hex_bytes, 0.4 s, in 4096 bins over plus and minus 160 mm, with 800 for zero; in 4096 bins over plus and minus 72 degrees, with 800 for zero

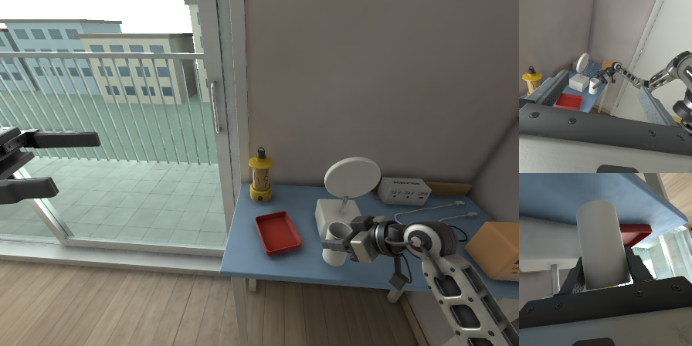R 190 437 356, -48 67 57, -77 0 -64, 58. L -239 136 231, 97 7 22, 22 -1 -98, 110. Base. Head 5 34. Camera 535, 0 56 83, 100 0 0

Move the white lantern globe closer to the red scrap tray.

8387FE8347FE8027FC83B800800800800800800000800800800800800
